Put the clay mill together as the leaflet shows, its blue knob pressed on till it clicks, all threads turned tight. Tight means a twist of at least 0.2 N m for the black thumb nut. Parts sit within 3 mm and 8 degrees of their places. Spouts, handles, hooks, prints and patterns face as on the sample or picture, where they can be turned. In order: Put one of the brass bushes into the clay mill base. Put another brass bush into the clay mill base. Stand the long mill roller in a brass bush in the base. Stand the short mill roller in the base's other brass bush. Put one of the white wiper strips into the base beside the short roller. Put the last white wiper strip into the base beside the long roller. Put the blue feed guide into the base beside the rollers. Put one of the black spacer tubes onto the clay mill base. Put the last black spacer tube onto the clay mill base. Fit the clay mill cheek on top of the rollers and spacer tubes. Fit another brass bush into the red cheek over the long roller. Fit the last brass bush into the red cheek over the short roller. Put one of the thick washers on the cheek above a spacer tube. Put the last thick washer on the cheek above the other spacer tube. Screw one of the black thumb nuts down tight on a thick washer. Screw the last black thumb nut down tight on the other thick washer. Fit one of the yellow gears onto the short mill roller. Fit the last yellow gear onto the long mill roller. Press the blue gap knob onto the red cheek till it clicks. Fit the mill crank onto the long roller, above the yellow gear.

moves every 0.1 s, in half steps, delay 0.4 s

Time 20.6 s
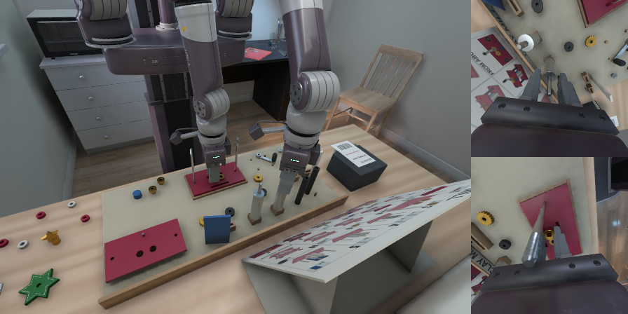C541 R488615360501600500472500596020e469492374 L531598338499600501527500596035e518493388

R498502501
R498500501
hold
hold
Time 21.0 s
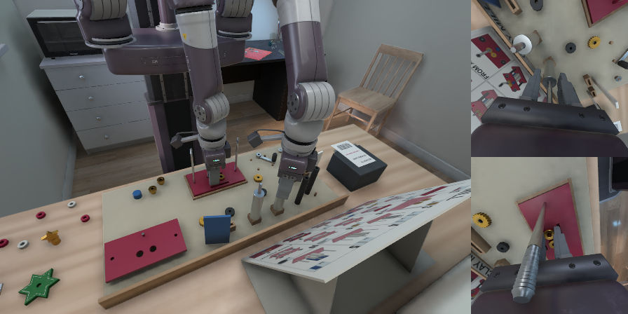C541 R488617360501600500472500596020e469494374 L531602338499600500526500596035e518496387

R499498503500500500515
hold
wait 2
R498492501
R498480501
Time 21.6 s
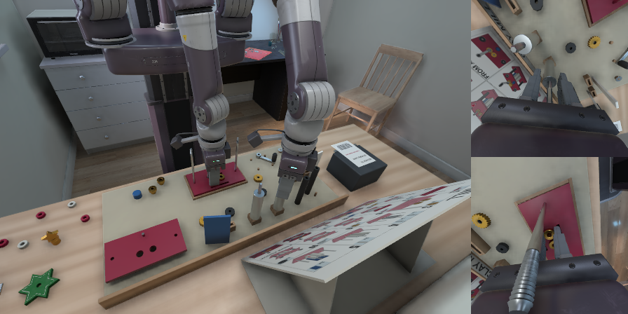C541 R488618360501600500472500596025e470495374 L531602338499600500526500596035e518496387

R498460501
R500436500
R496416495
R493404484
